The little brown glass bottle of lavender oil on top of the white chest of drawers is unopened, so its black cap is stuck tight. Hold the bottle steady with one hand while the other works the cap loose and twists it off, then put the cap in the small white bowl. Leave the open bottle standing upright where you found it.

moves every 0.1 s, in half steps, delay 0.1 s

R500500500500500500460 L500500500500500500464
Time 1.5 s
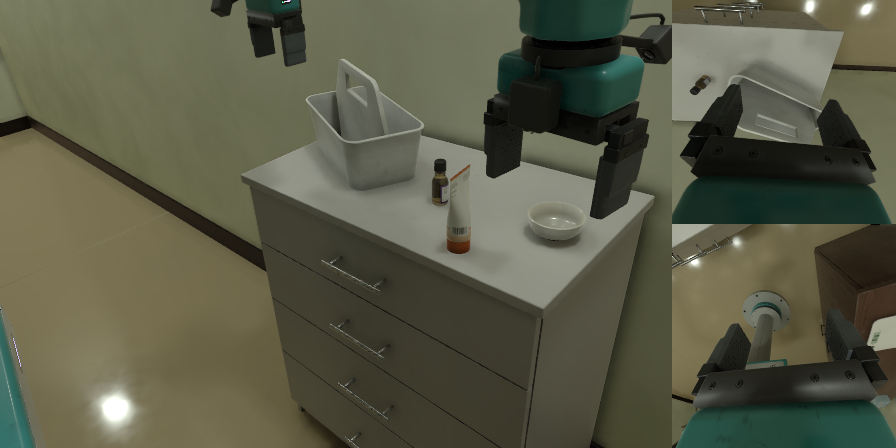C530 R545558355500600500558500418094 L473556489501600500442500581094

R499500503500500500460 L502502496497496499500
R501502509500500500460 L508504490493490497500
R501504521500498500465 L515510482487482494500
R500508531 L519512474480474491500
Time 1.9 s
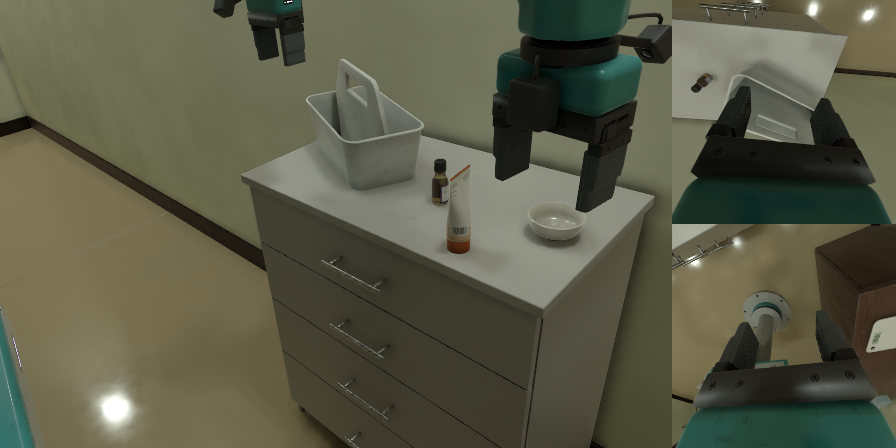C530 R545558357500600500558500419063 L475557487503600495436506577065

R500508538500498500500 L523514472479472489500
R502508541500498500500 L523516472479470489500
R500510542500498500500 L524516471477470489500
R500510542500498500500 L524514471477470489500
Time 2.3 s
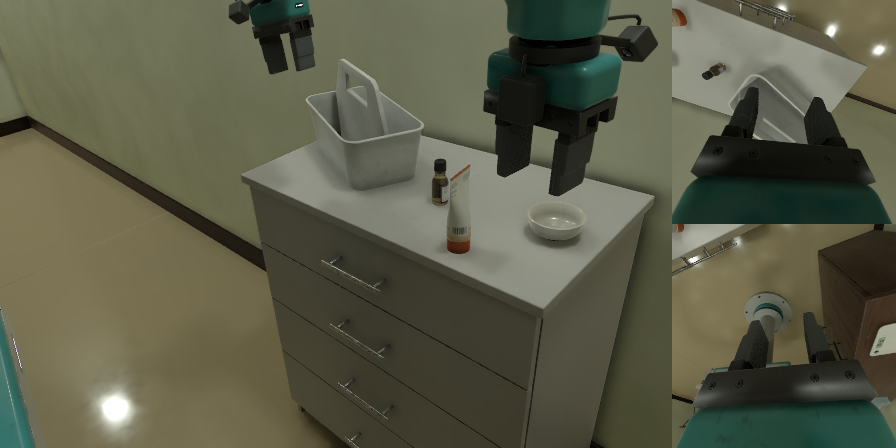C530 R545560364500600500559500419046 L479560481513598483424520561058

R502508541 L524514471478470488500
R502508541500498500500 L524514474479472489500
R500508542 L524514474479472489500
R500510542500498500500 L525514473478470488500
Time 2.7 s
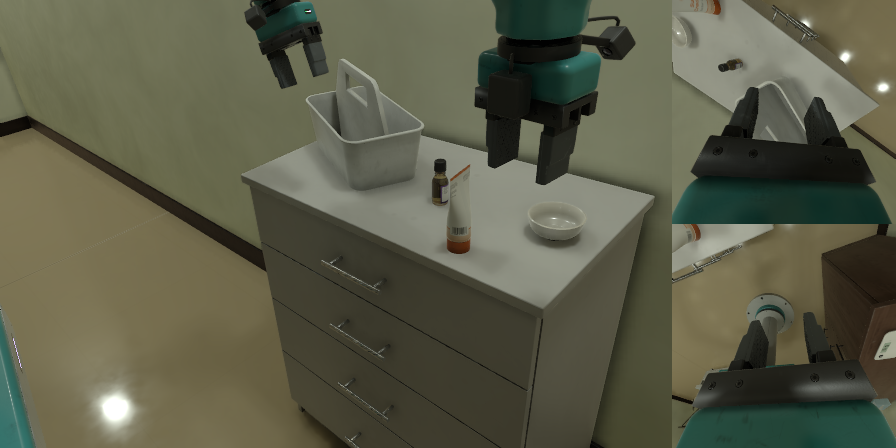C530 R545562373500600500560500420046 L485563475526592472415536539058

R502510541502496499500 L526516474478470488500
R500510542 L525516475477470489500
R500508542500498500500 L525516475477470489500
R502508541 L526514477478472488500
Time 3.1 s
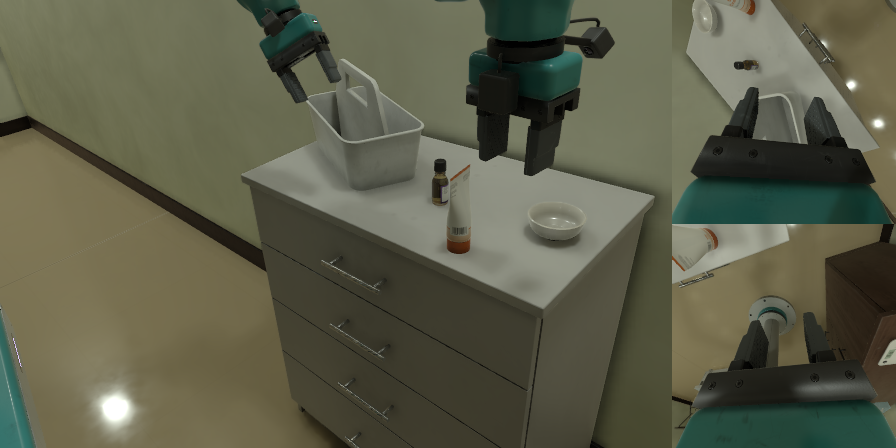C530 R545564384500600500562500422046 L491566469543583464413549508058

R502510541500498500500 L527516476478472488500
R500510542 L526514477478470488500
R500510542500498500500 L526516477478470488500
R499508540500498500500 L527516479478472488500
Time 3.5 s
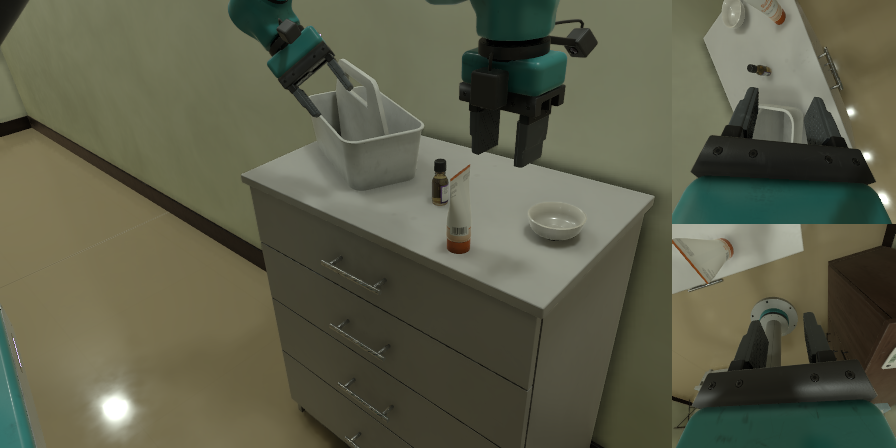C530 R545566393500600500563500422046 L497570464559572463419556481058

R500508542500496500500 L527518479478472488500
R502508541 L525516480478472488500
R502510541 L526518481478472488500
R502510541502498499500 L527518483478470488500
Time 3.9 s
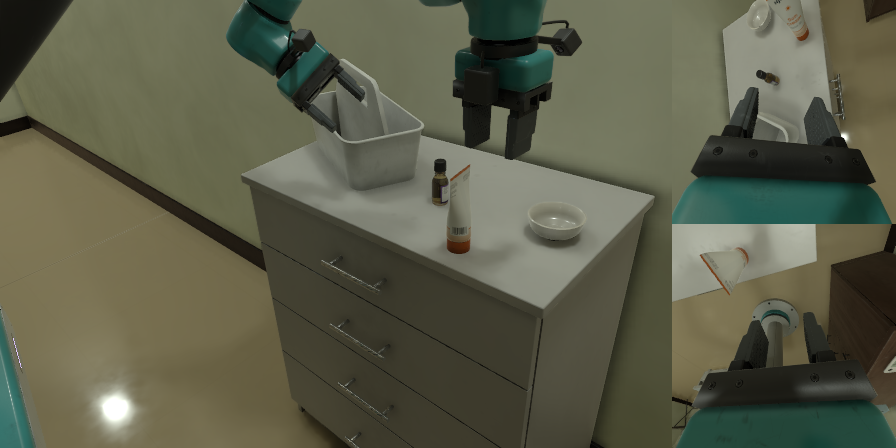C530 R545568402500600500564500424046 L503574460573560466432558456058

R500510542 L527518483477470486500
R500508542500498500500 L528518485477472486500
R500508542 L528520488477472489500
R502508541500498500500 L527520486475472487500
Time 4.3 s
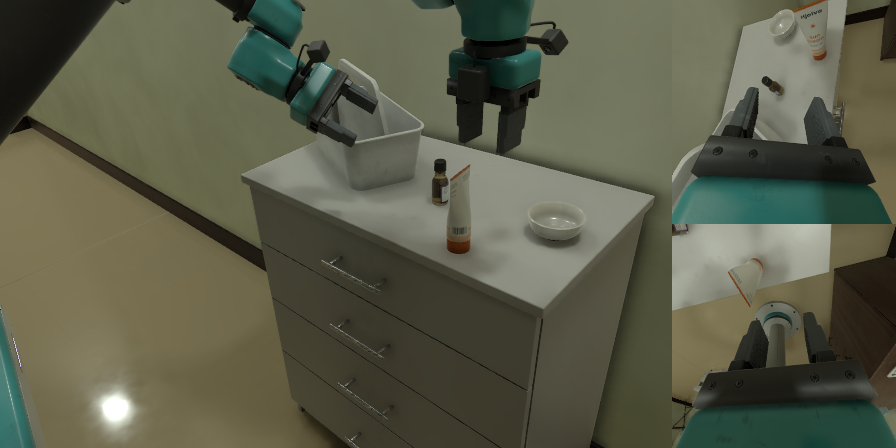C530 R545570411500600500566500425046 L509578457584547474449554433058

R502510541500496500500 L525522487477472486500
R500510542 L525522491477472486500
R500510542500498500500 L526524493477472486500
R500510542500498500500 L527524495477472486500
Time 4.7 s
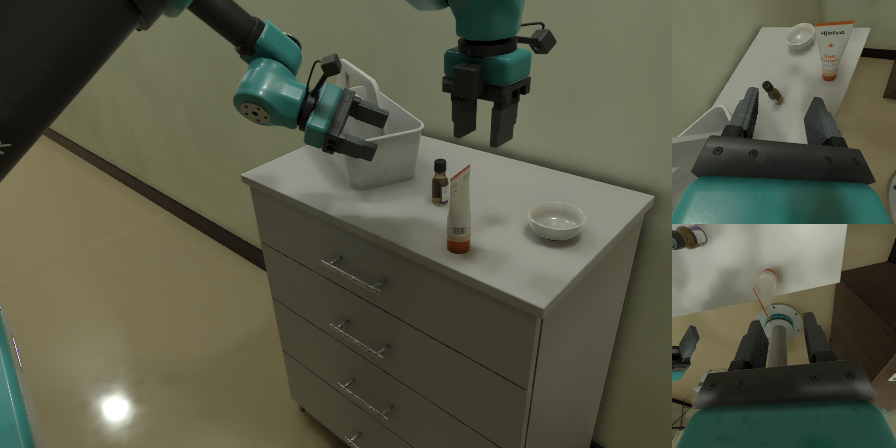C530 R545572420500600500567500426046 L515583454593535486470545416058

R502508541 L525526499475472487500
R502508541500498500500 L523526500475472487500
R502510541 L524526501478470488500
R500510542502496499500 L524528504478470488500
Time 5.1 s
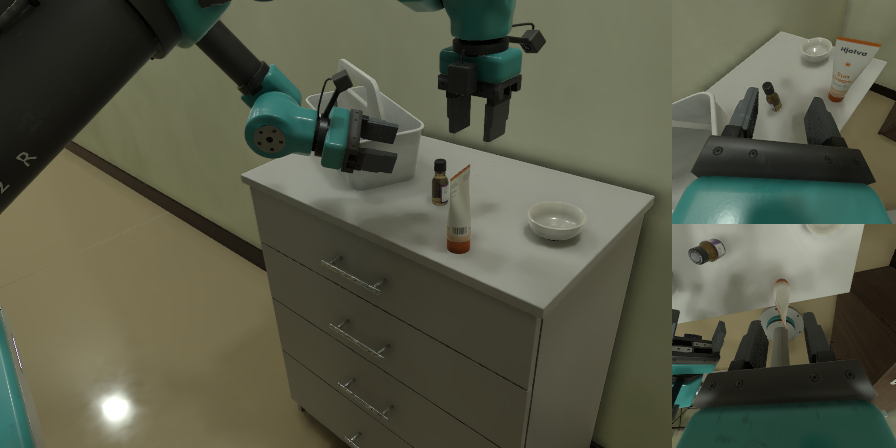C530 R546574429500600500568500427046 L520589454597525502493531405058

R500508542 L520530506475472487500
R500510542500498500500 L520530509475472487500
R502510537 L521530511475472487500
R502508534500498500500 L519532512477472486500
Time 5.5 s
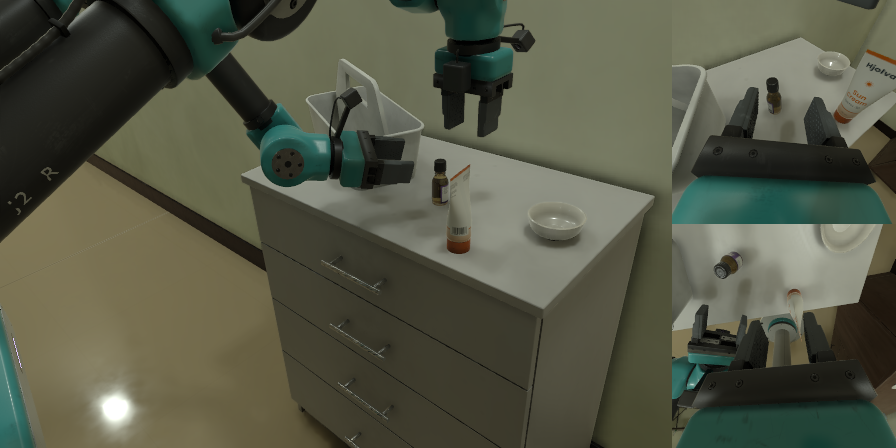C530 R546576438500600500570500428046 L525595456597517518516513402058

R501504528 L515528512481476488500
R500504519 L511520510484482493500
R500502507 L506510506491490496500
L502506503496496498500
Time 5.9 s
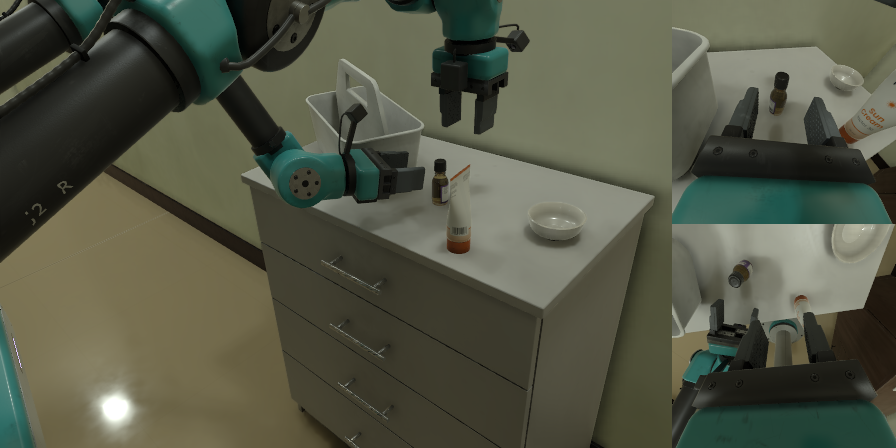C530 R546577442500600500570500429046 L527599458595514529529501404058

hold
hold
L500500500500500500492
L506508501
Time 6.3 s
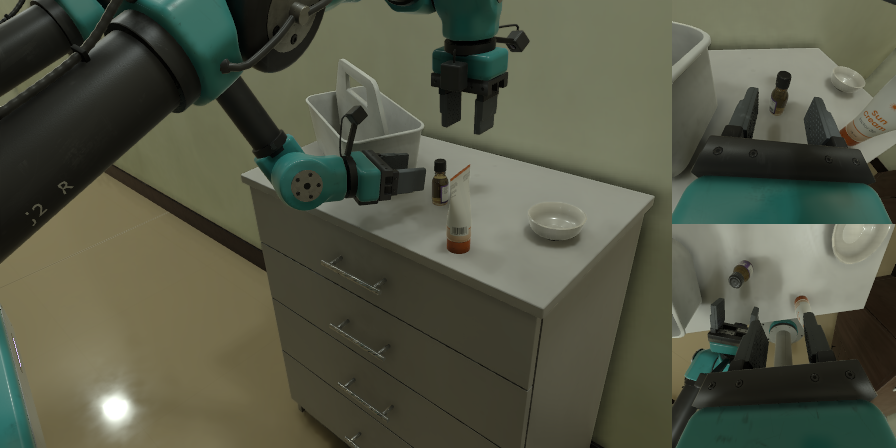C530 R546577442500600500570500429046 L527600458594514530530500405055

L512518504
L520528509
L529532513500498500500
L536530513
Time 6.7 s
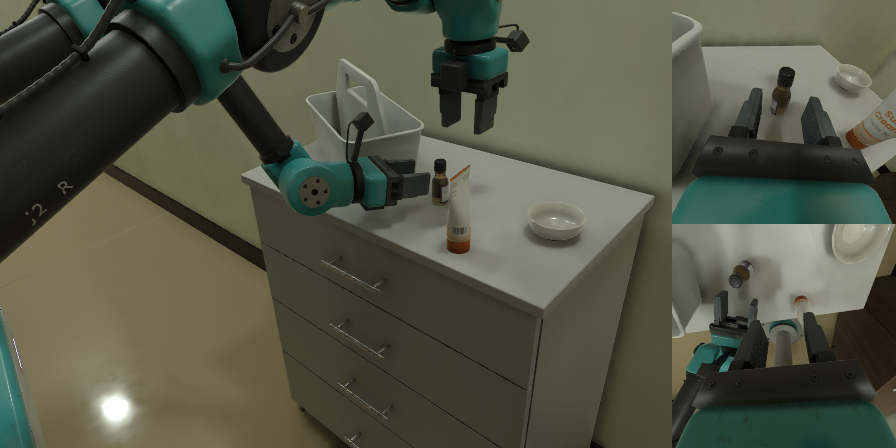C530 R546577442500600500570500429046 L530604460594514530530500405050

L538520512
L535512511
L530506510500500500490
L521502508
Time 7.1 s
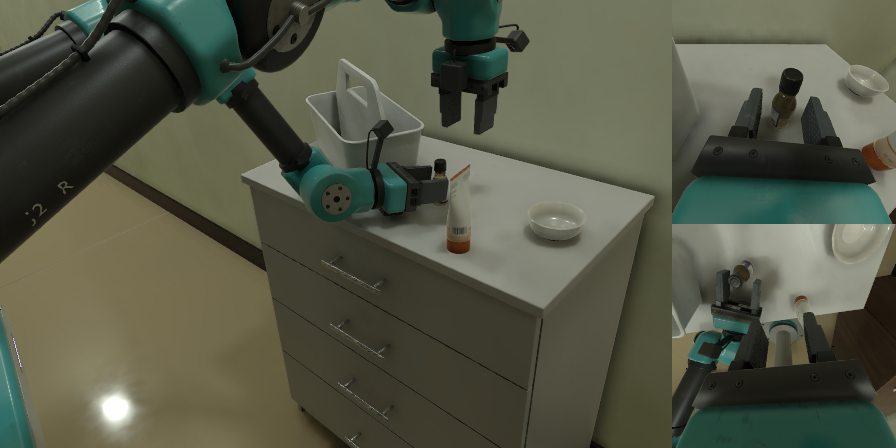C530 R546577442500600500570500429046 L539608463594514531531500405047

L512502504
hold
hold
L500498500500500500460
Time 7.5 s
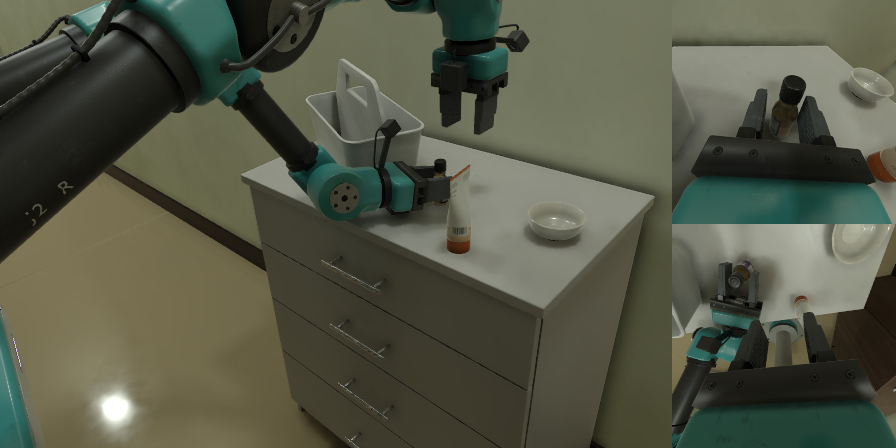C530 R546577442500600500570500429046 L541609463594514531531500405040

hold
L500500500
hold
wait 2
R492508514500500500496 L498498497
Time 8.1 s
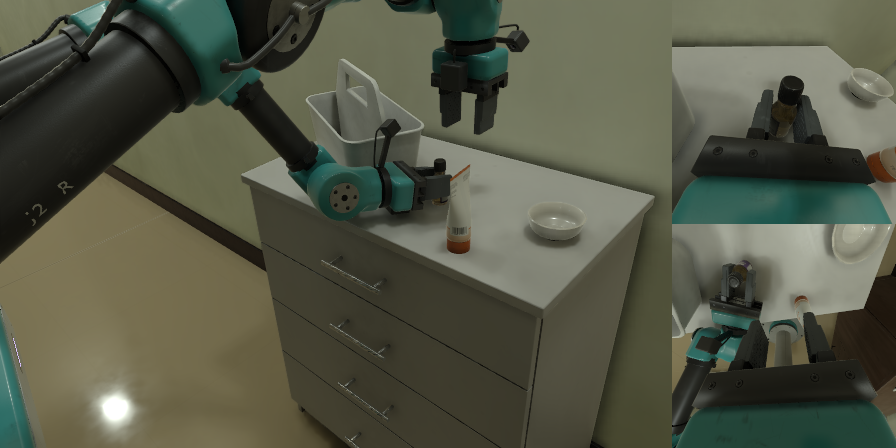C530 R546577442500600500570500429046 L541608463594514531531500405027

R482516528 L494496494
R470528542 L489496490
R467538549 L486498485
R465550550 L485500483
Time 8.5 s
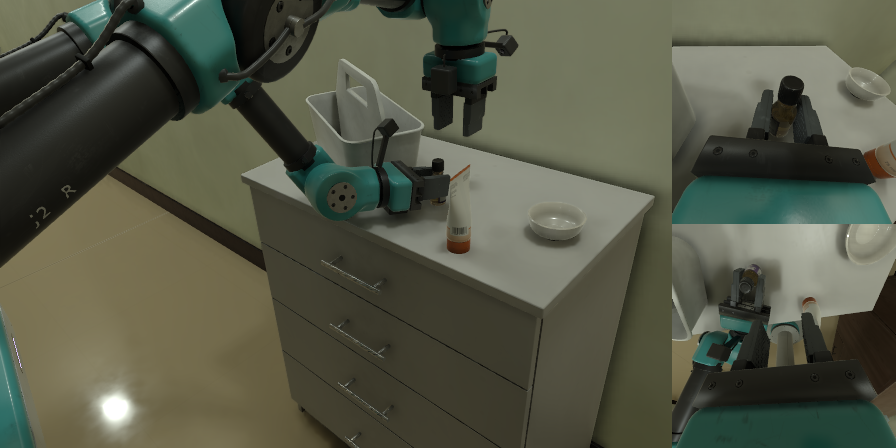C530 R542580447500600500570500429042 L539608462594514531531500405027

R470552542 L486500485
R480550529 L491502489
R489546516 L497502495
R495532508
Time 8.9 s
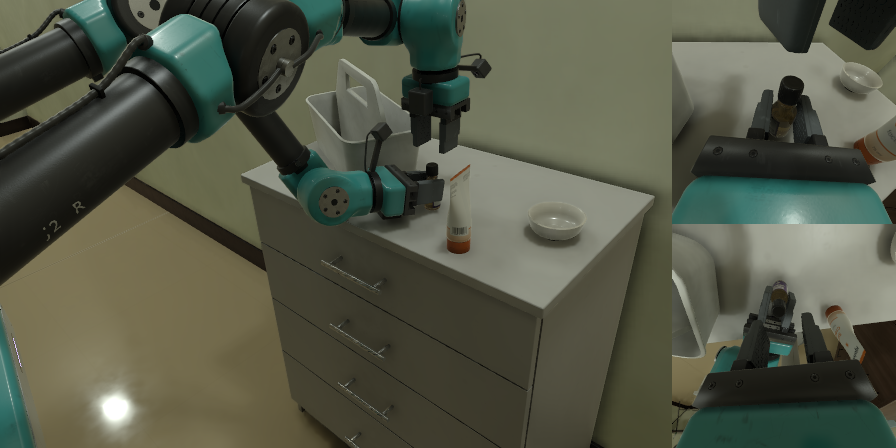C530 R536592456500600500570500429042 L537608459594514531531500405027

R499520503 L500502500
R500510500
hold
hold
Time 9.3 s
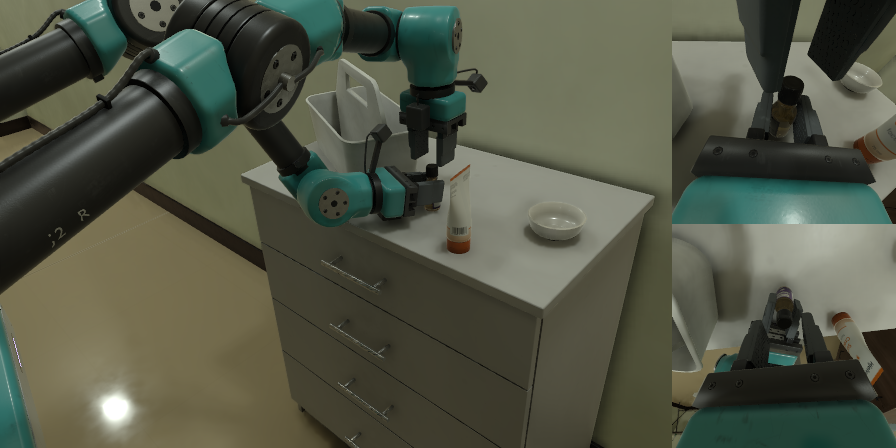C530 R535596457500600500570500429042 L537608459594514531531500405027

hold
R500510500500500500494
R500520500
R500524500
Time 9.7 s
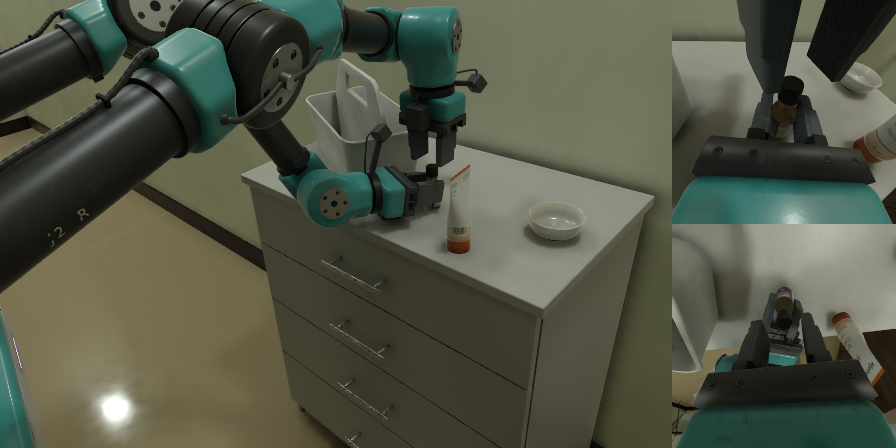C530 R535597457500600500570500429036 L537608459594514531531500405027

R500520500500500500495
R500518500
R500512500
R500506500
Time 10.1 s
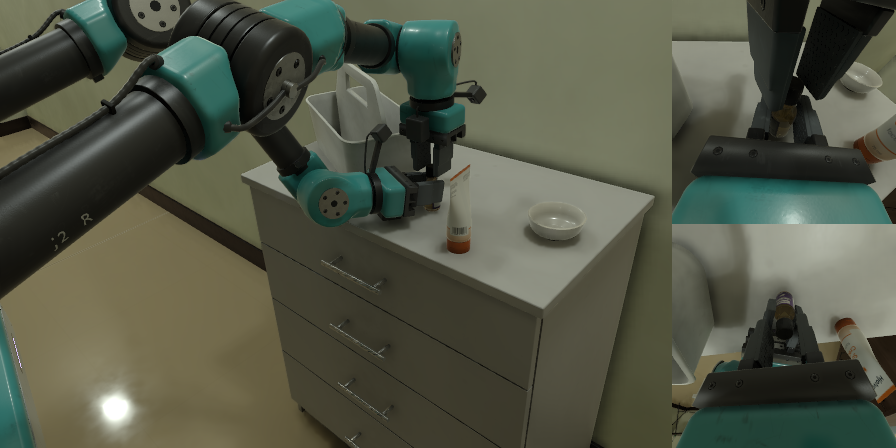C530 R535601457500600500570500429031 L537608459594514531531500405027

hold
R500500500500500500469
R500500500
hold
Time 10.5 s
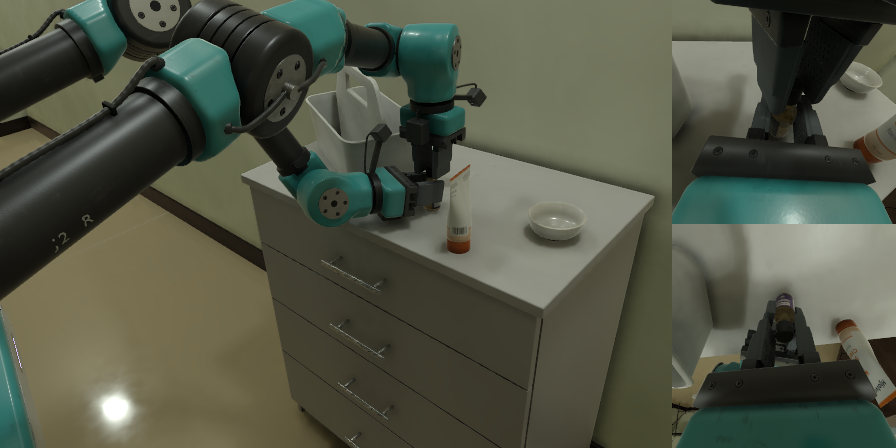C530 R535602457500600500570500429021 L536608459594514531531500405027

L500500500
hold
hold
R500500500500486500500
R500500500500470500500
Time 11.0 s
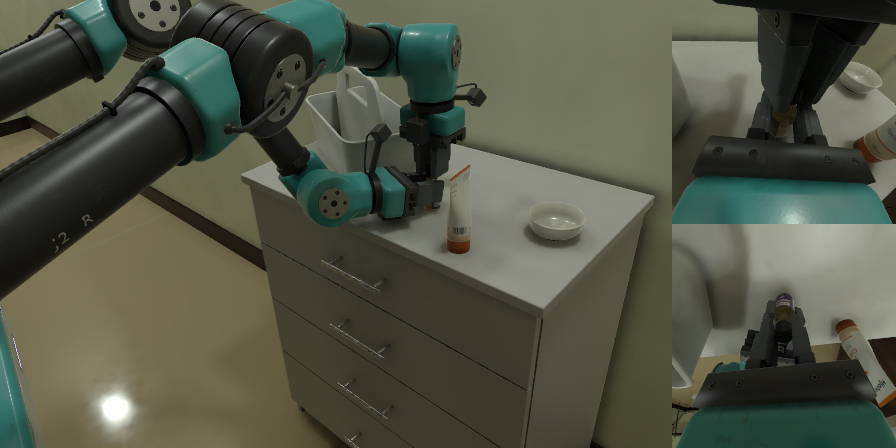C530 R535602457500600500573500431020 L536608459594514531531500405027

R500500500500452500500
R500500500500434500500
R500500500499414498500
R500500500499400498500
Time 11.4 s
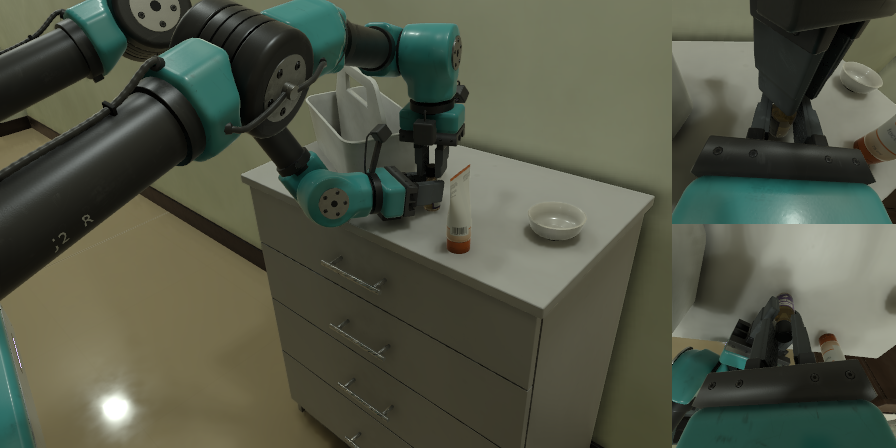C530 R535602457500600500593500464020 L536608459594514531531500405027

R500500500500396500500
R500500500500394500500
R500500500500394500500
R500500500499396498500
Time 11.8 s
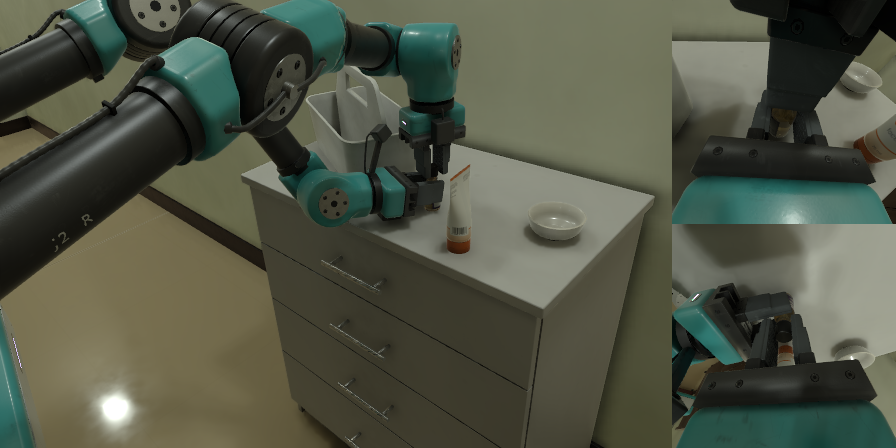C530 R535602457500600500592500540020 L537608459594514531531500405027

R500500500499394498500
R501500502500392500500
R503500501500394500500
R502500499500394500500
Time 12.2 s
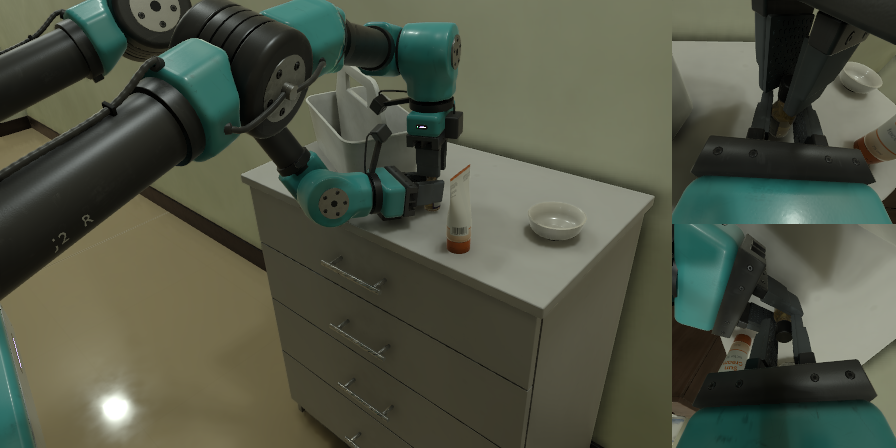C530 R535601457500600500527500596020 L537608459594514531531500405027

R500500500500406500500
R501500502502432499500
R501500502502458499510
R500500500500482500508
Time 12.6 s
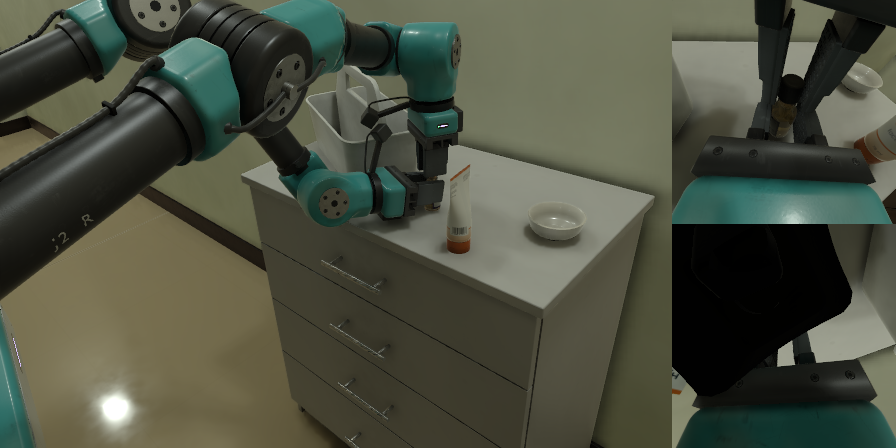C530 R535601457500600500477500597020 L537608459594514531531500405027

hold
hold
R501500502502524499500
R501500502502566499500
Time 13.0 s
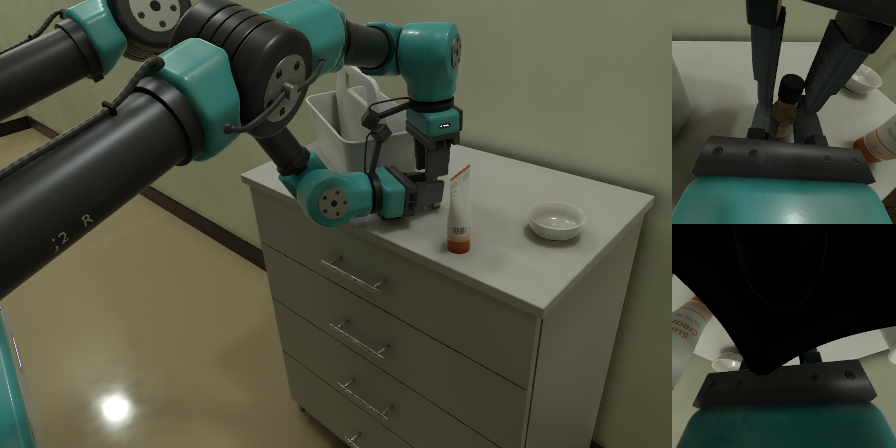C530 R535601457500600500479500598028 L536608459594514531531500405027

R500500500500594500500
R500500500500604500500
R500500500500606500500
R500498500500606500500
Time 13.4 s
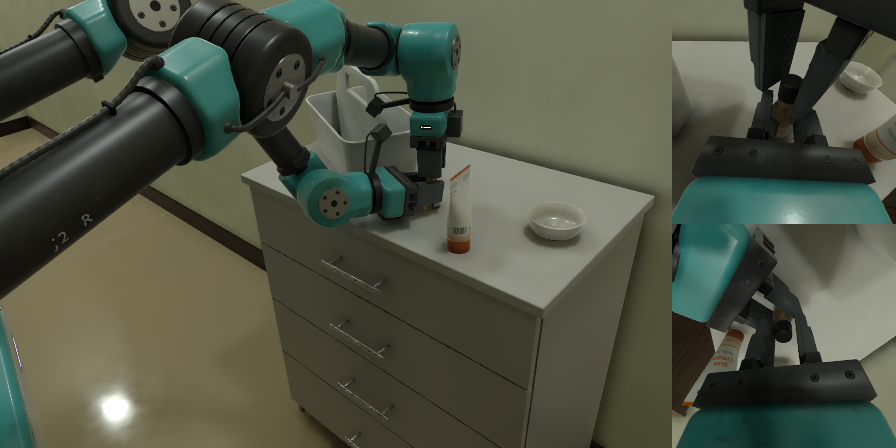C530 R535601457500600500551500586028 L536608459594514531531500405027

R500498500500606500500
R500500500500606500500
R500500500500606500500
R500500500500606500500
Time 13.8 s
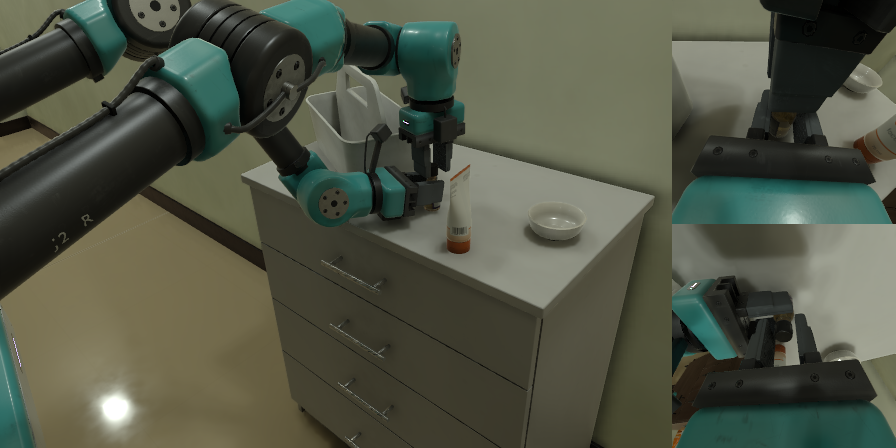C530 R535601457500600500594500533028 L536608459594514531531500405027

R500500500500606500500
R500500500500606500500
R500500500502602499500
R500500500502580499500
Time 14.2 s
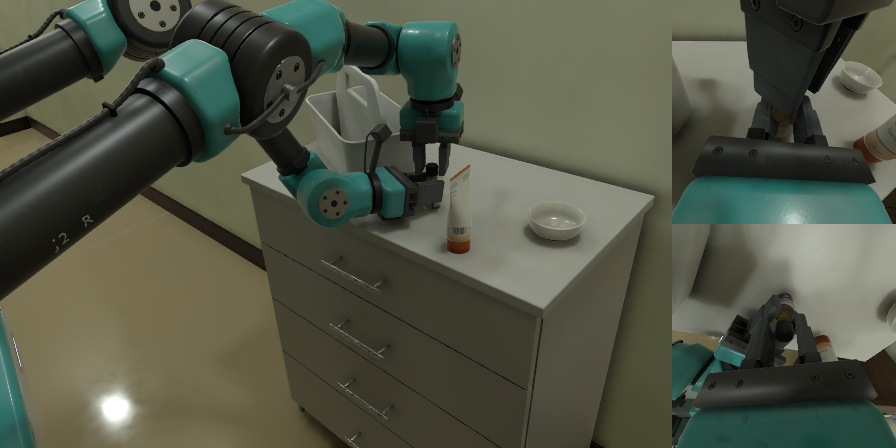C530 R535601457500600500585500448028 L536608459594514531531500405027

R500500500500552500500
R500500500500526500500
hold
hold
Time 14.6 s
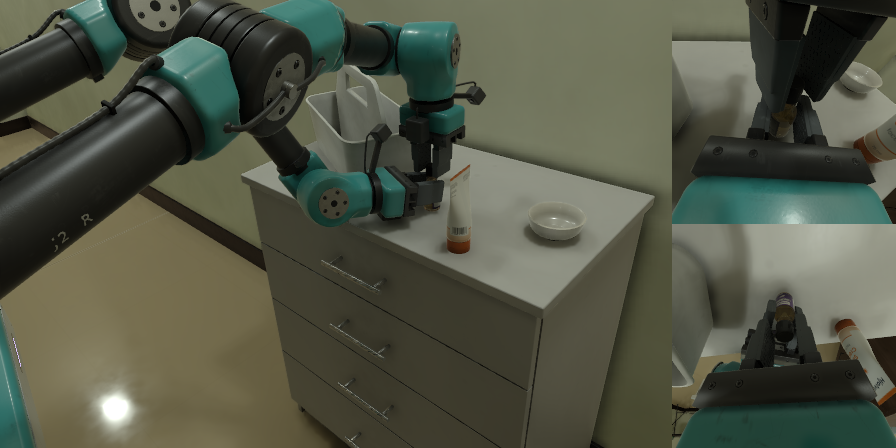C530 R535601457500600500570500429028 L536608459594514531531500405027

R500500500500500500472
hold
hold
hold
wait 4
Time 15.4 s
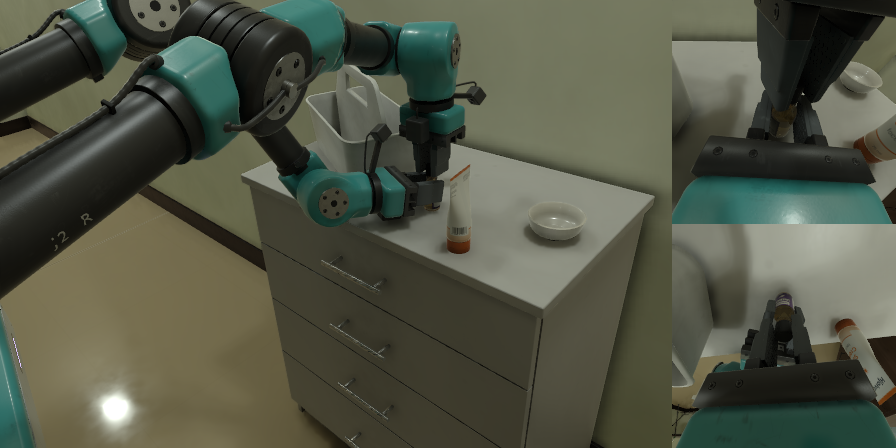C530 R535601457500600500570500429020 L536608459594514531531500405027

R500500500500494500500
R500500500500460500500
R500498500500420500500
R500498500498398501500
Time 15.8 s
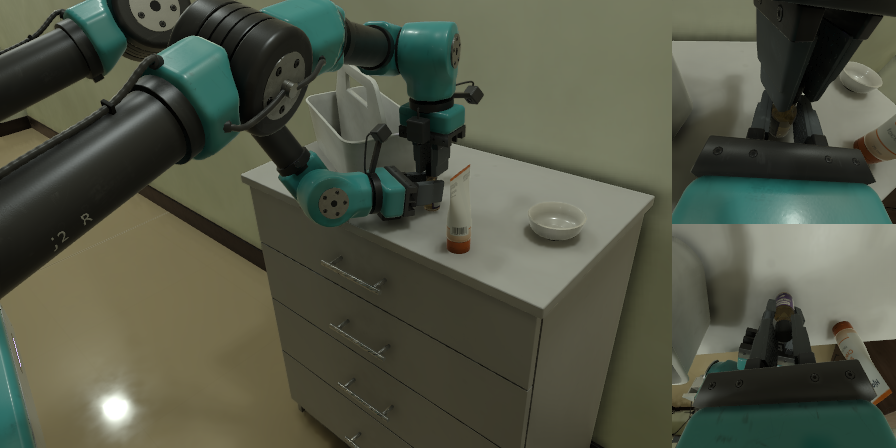C530 R535601457500600500578500438020 L536608459594514531531500405027

R500500500498394501500
R500500500500394500500
R500498500500394500500
R500498500500392500500
